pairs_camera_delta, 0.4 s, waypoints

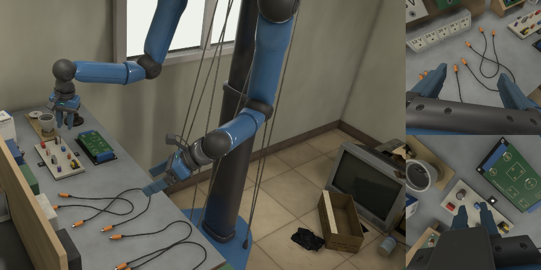R -501 -39 1424, -20 78 59, 98 18 8, 26. L -148 132 1122, -83 48 27, 6 -42 91, 94. Base. Camera 901, 11 -84 -54

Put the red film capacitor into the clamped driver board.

R: position x=-55 y=+22 z=-5 rotation rx=+23.0 ry=-15.7 rz=-9.5 | L: position x=+0 y=+0 z=+0 | base forward=+0 left=+0 turn_left=+0.0
